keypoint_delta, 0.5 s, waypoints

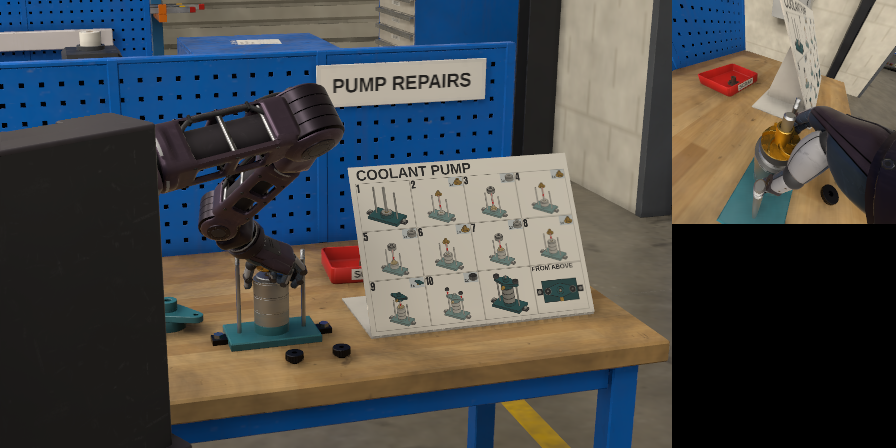R -112 609 1641, -13 89 45, 97 1 26, 65, tips 12 0 104, 20 78 105, 5 78 106, -8 34 51, -18 34 46. Base. Camera 712, 0 30 96, 100 0 0

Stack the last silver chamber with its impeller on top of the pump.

R504467484495499498506499501t501497500i500503500m500503500r500500503l501499504 B500500500
